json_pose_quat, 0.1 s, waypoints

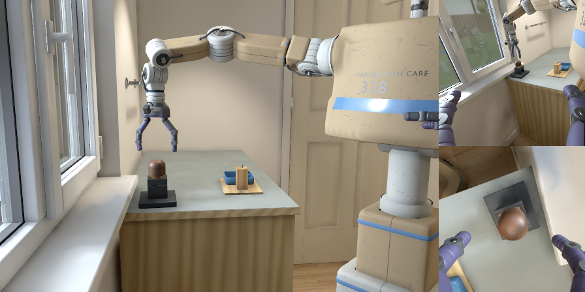R 335 -667 188, 3 2 -100, 52 -85 -1, 104, tips 0 -61 146, 0 60 147. L 270 106 321, 11 -99 -7, -98 -10 -18, 126, tips 0 75 146, 0 -74 147. Base. Camera 1037 349 389, -69 -71 -16, -72 70 0
{"right": {"position": [0.335, -0.667, 0.188], "rotation": [0.008, -0.963, -0.269, -0.016], "gripper": 0.104, "thumb": [0.000, -0.061, 0.146], "index": [0.000, 0.060, 0.147]}, "left": {"position": [0.270, 0.106, 0.321], "rotation": [0.405, 0.499, -0.536, 0.548], "gripper": 0.126, "thumb": [0.000, 0.075, 0.146], "index": [0.000, -0.074, 0.147]}, "base": [0.000, 0.000, 0.000]}

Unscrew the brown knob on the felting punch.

{"right": {"position": [0.336, -0.672, 0.185], "rotation": [0.002, -0.961, -0.275, -0.001]}, "left": {"position": [0.269, 0.106, 0.322], "rotation": [0.405, 0.498, -0.536, 0.548]}, "base": [0.001, 0.000, 0.001]}
